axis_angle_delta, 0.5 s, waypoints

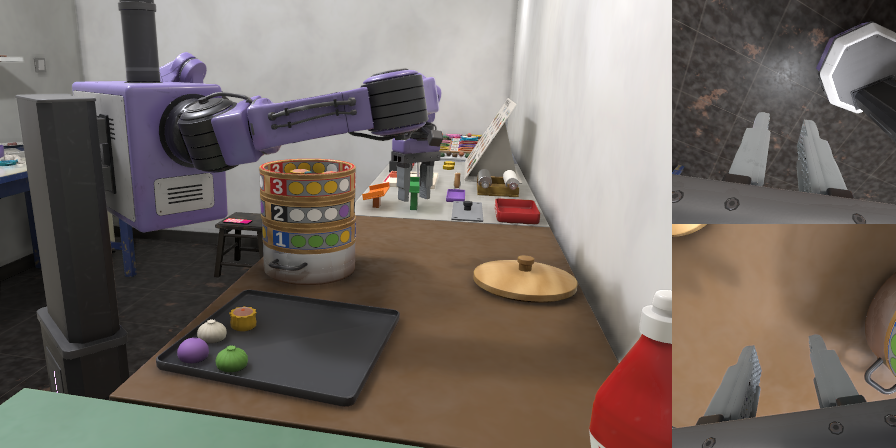R 531 -254 1043, 0 0 -100, -98 19 0, 46. L 317 389 1092, 0 0 -100, -57 -82 0, 28. Base. Camera -341 -1074 1303, 60 75 -27, 78 -62 0

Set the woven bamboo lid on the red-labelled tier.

right position: 5.6 -20.0 -5.2; rotation: 0.00 -0.02 -1.00 14.1; gripper: 4.5
left position: 0.0 0.0 0.0
base: 0.0 0.0 0.0
